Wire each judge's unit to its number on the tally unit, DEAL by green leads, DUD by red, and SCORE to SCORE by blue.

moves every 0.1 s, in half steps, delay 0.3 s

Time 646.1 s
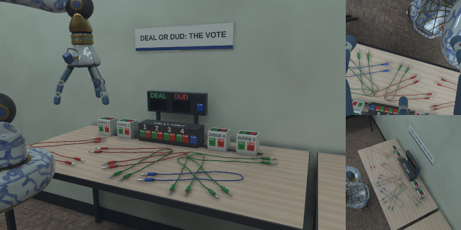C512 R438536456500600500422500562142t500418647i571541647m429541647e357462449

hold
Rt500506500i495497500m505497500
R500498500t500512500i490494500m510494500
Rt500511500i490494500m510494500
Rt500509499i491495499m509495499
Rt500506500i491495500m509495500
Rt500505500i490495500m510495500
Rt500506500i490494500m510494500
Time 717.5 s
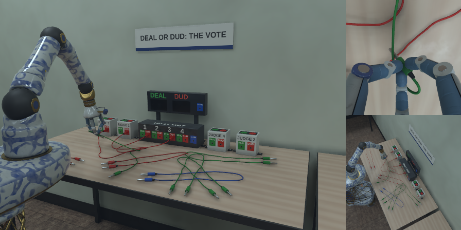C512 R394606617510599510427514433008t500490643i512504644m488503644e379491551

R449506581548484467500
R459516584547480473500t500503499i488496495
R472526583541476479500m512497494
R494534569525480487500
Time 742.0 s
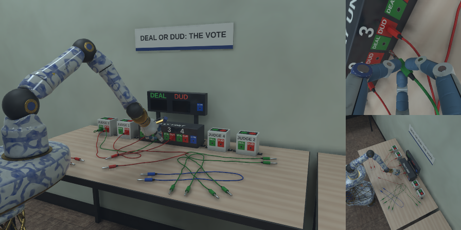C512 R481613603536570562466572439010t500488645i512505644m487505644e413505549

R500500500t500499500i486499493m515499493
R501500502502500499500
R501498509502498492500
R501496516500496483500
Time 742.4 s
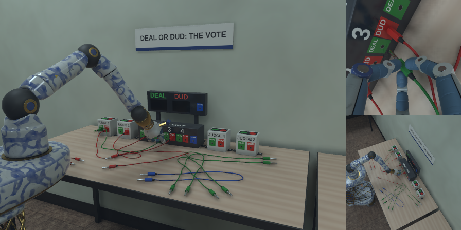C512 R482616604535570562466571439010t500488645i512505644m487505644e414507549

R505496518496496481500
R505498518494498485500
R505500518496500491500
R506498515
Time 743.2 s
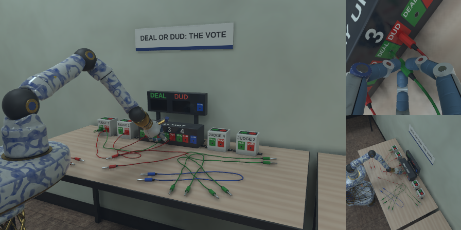C512 R484615610543566562478574436011t500487644i512505644m488505644e409511555

Rt500502499
Rt500501500m511497495
R500500500501500502500t500503499i487495493m514496493
R503500501506500513500t500506497i483493490m518493490
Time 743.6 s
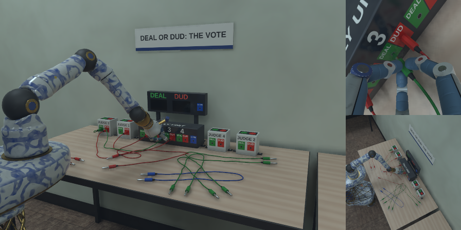C512 R485615611543566562478574436009t500490643i512505644m487505644e409511555

R506500501513500525500i482493489m518493489
R508500502517500532500t500506497m518493489
R507500503515500529500i481493489e562498452
R503498505505498507500t500508496i482492489m518492489
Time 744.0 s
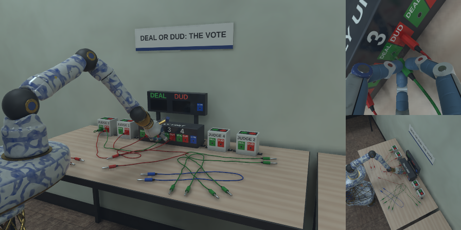C512 R485615612540566563475574438008t500491643i512504644m488504644e411510553

R500498507492498481500
R497498509484500470500m519492489
R497500509485500471500i482494490
R502500506498500494500
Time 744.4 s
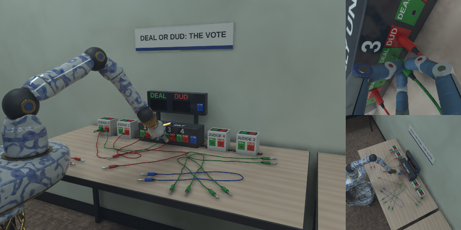C512 R486615612531567568465574443004t500494641i511503643m488503644e419510548

R505500504509500516500
R507498503509500516500
hold
R499500503501500502500
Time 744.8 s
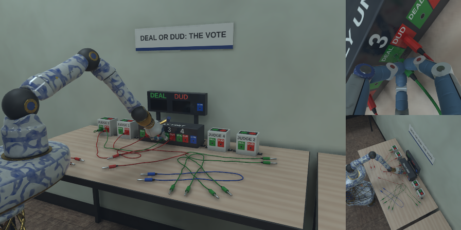C512 R485615613540566563475574438003t500495641i511503644m489503644e414510552

R501500502
hold
hold
hold
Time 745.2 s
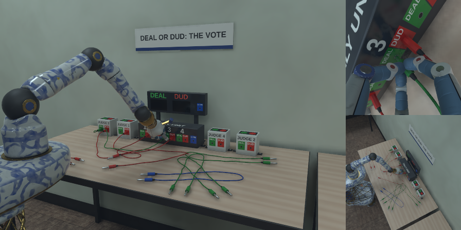C512 R486615613535567566469574441003t500495641i511502644m488502644e418510548

Rt500502499i491497495m510497495
Rt500501500i499500500m501500500
Rt500499500i501500500m499500500
Rt500498500i502501500m498501500
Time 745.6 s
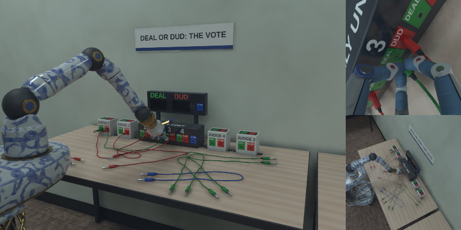C512 R486615613535567566469574441003t500495641i511502644m488502644e418510548

Rt500497500i502501500m498501500
Rt500497500i502502500m498502500
Ri502502500m498502500
Ri502502500
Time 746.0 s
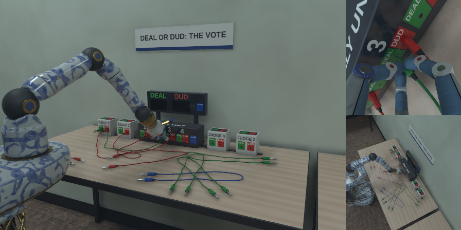C512 R486615613535567566469575441008t500492641i513503644m486503644e418510548

Ri502502500
hold
R499500498502500499500t500495502i504505502m499502501
R498500497505500497500t500492504i505507503m498504502
R496504491514500493500t500491504i506508504m498504502
R490510482526498489500t500494503i506508503m498504501
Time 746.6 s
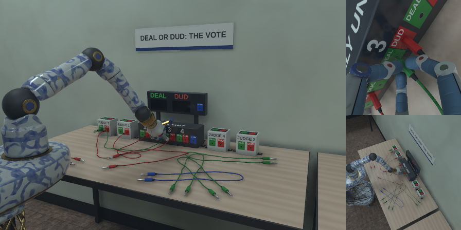C512 R486615614535566566469575441012t500490642i514504643m485505644e418510549

R489512476533498485500t500496502i505508503m499502501
R488512472535498483500i505508503
R489512474535498483500t500501499i498501499m503499499
R490510478536500482500t500512495i483490491m516492492e515562511
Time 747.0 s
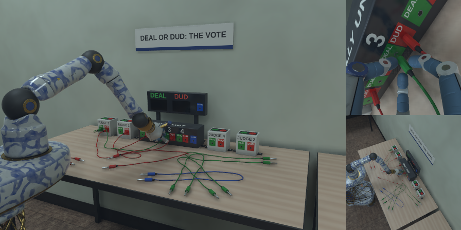C512 R484615611538555575475584452023t500481646i518508646m483509646e417513551

R491508484529500485500t500501499i496497498m502499499e506560515
R494504492514498493500t500510496i486492493m513493493e500534510
Rt500495503i506503504m493504504
Rt500503499i496498498m504497498
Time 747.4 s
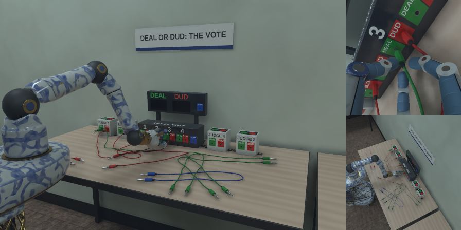C512 R482617606543528586487596475007t500487643i510506642m491505642e420526554

Rt500495503i505503504m495503504
Rt500501502i501501503m499501503
Rm499501503
Rt500503501i498499501m502499501
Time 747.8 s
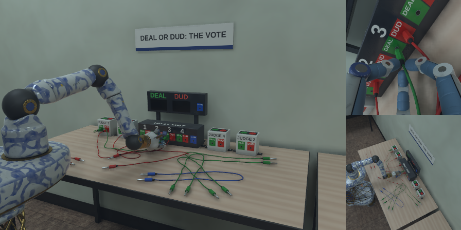C512 R482617606543526587488597477008t500486644i510505643m490505643e420528554

Rt500503500
Rt500514492i482490488m518490488
Rt500502500i498499500m501499500
Rt500506497i491495495m509495495
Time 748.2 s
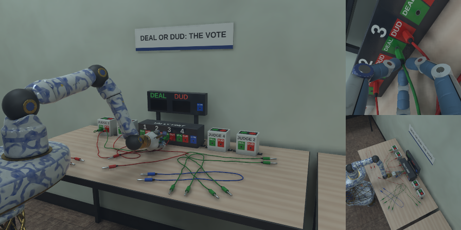C512 R482617606543526587488597477008t500488647i510506646m490506646e420528554

Rt500502499i495498498m504498498
Rt500503499m505498498
R503498505
R507496517
R509496523
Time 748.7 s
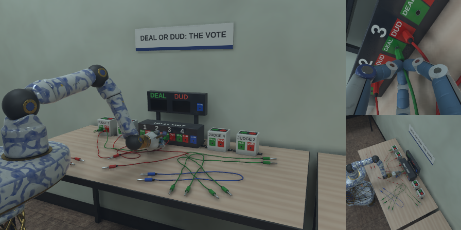C512 R482617606543526587488597477002t500491645i508503645m492504645e420528554

R511496526
R511496526
R511498526
R509498523
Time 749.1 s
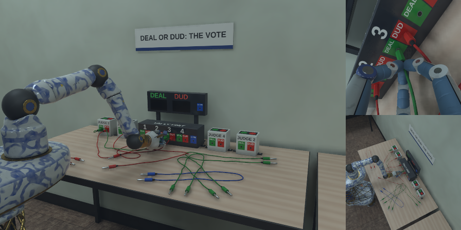C512 R483617608543526587488597477001t500492645i508504645m492504645e420528554

R508498522502500499500
hold
hold
R504500509
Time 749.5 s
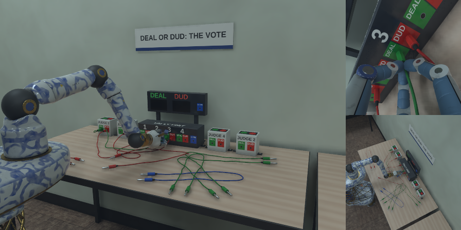C512 R484616610543526586488596477001t500493644i508505645m493505645e419528555

R500500500
R499500498t500497500i498499499m501499499
R498500497t500491501i505503501m494503501
R498500497t500487502i509506502m490505502
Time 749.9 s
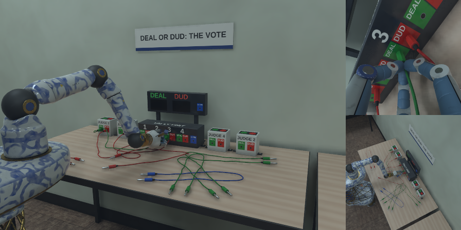C512 R484616610543526586488597477001t500493645i508505645m493505645e419528555

R496494491t500495502i505503502m495503502
R489476476t500495501i507505501m494503501
R477454467i506504500
R447444476495506503500i504503500e450424505
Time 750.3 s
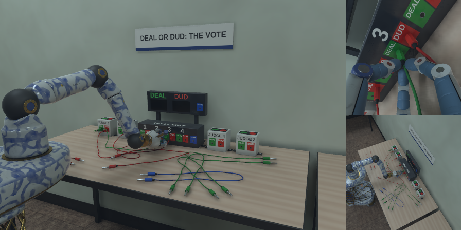C512 R483616609543525587488597477016t500483646i513507646m487508646e419528555

R418446494488514508500i501500500e409414519
R395464524484518509500e371428531
R386486547482522510500i499499500e344454535
R382498557482524512500e331468526
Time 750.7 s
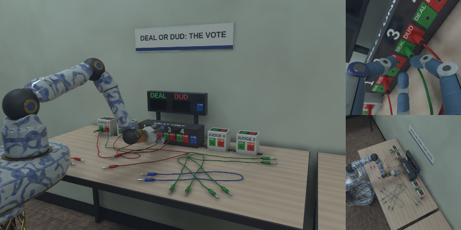C512 R475607603545529584486596475025t500480647i519511647m483510647e409513556

R380498558481526515500e330478510
R381498560481528515500e327488495
R381500560480528516500e326508484
R380500558481528518500e335526475
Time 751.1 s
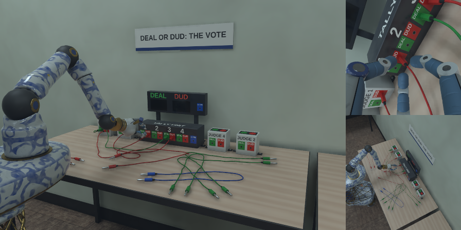C512 R451604612554543572474590466024t500480647i518510647m483510647e375505561

R378498560484528519500e344550471
R377498561486526519500
R377498561486524519500
R382502562490522517500
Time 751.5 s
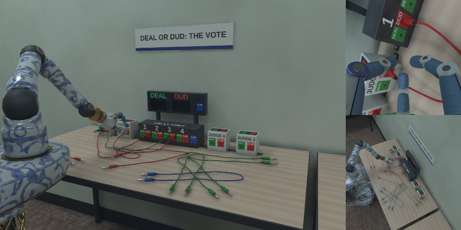C512 R430605622560557556458582461024t500480647i518510647m483510647e349507558

R394508561490518514500
R436526551492512510500
R479538544496506505500
R501530526
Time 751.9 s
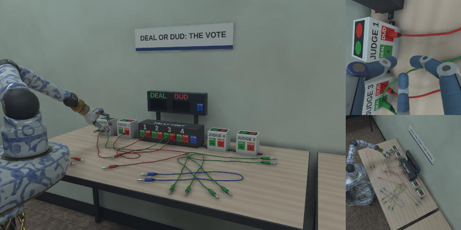C512 R401605637560571537439570464024t500480647i518510647m483510647e323526553

hold
hold
hold
R500500500
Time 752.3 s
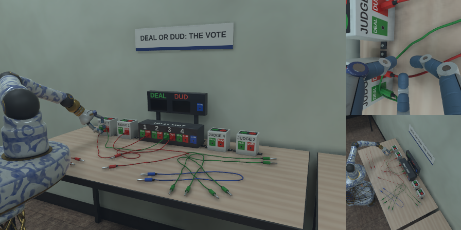C512 R396611644559574532435567465024t500480647i518510647m483510647e326533557

hold
R508506504505502504500
R522518511517504510500
R533530516524506513500
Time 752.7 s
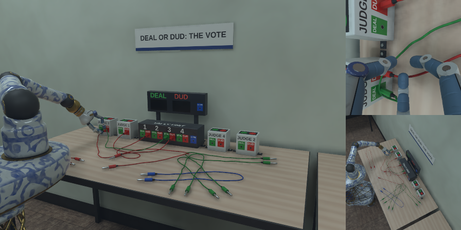C512 R395611644559574533435567465024t500480647i518510647m483510647e326533556

R535536515524504513500
R525530512517502510500t500502500i498499500m501499500
R515516507508502504500t500505498i494497498m505496498
R508508504t500502500i498499500m501498500
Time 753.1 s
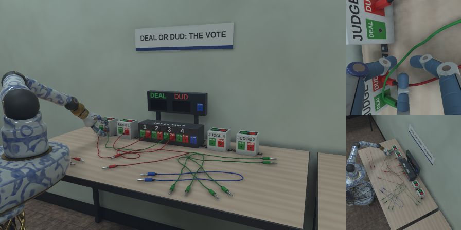C512 R401617647554573541428566477024t500480647i518510647m483510646e331533560

Rt500503499i497498499m503497499
Rt500505498i493496497m507495497
Rt500503501i497498501m503498501
Rt500502501i498499501m498500501
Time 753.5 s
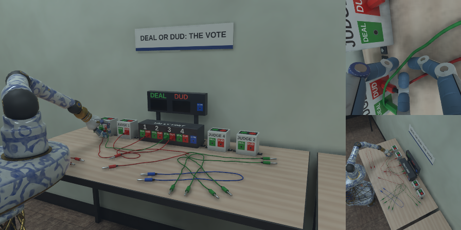C512 R402619648552573544427565479018t500483646i514508646m485510646e333532561

Rt500502502i499500502
Rt500504501i497498501
Rt500505500i496498500
Rt500506500i495497500
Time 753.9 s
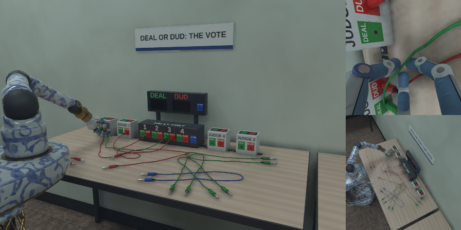C512 R402619648552573544427565479014t500487647i511506646m484510647e333532561

Rt500507499i494496499
Rt500507499i494496499
Rt500508499i497498498
Rt500506497i493495496m504497498
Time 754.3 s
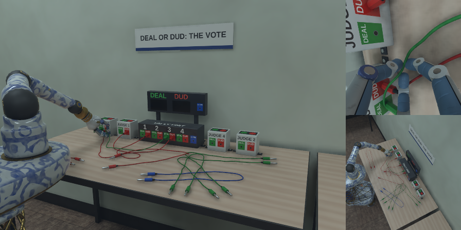C512 R402619648552573544427565479010t500492648i509506648m484510647e333532561

Rt500512493i485490490m512492494
Rt500516490i478485485m519488490
Rt500518489i476484483m519488489
Rt500516490i477485484
Rm516492491
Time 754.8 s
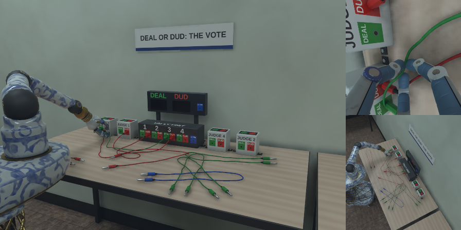C512 R402619648552573544427565479005t500495647i508506648m486509645e333532561

R503492501498500497500
R497472499494500495500
R487450499492498491500e476494487
R473434499488496489500m515493492e466492479
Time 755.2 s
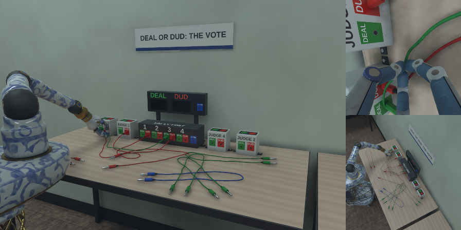C512 R402619648552573544427565479001t500497646i507506648m488506644e333532561

R462428497486496487500
R456432496486496487500
R457442493488496489500
R464456491490498490500
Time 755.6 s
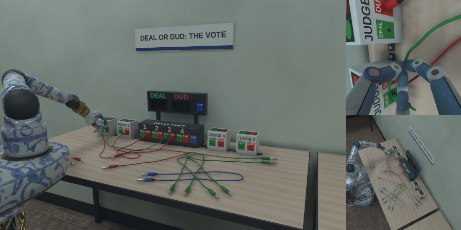C512 R399608648556573540432568472000t500497646i507506648m488505644e327529557

R473468489494498492500
R479484495
R491490497
hold
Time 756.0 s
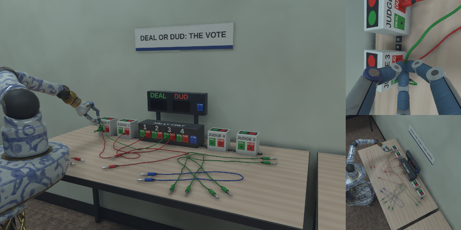C512 R390597647560571536438570465000t500497646i505506647m491506644e322527552

hold
hold
R481496501
R461492500
